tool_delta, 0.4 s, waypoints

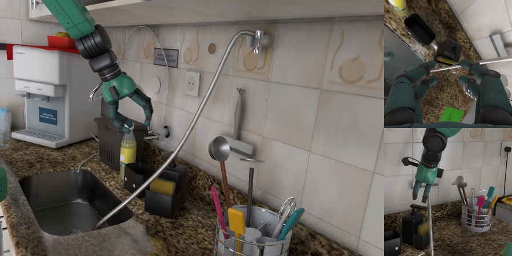R -141 206 923, 46 86 22, 89 -45 -11, 45, tips 18 -31 147, 18 31 147, -18 31 147, -18 -31 147. Camera 486, 2 22 98, 100 -9 0

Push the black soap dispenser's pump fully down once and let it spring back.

R525517551492500477501t500500500i500500500m500500500r500500500
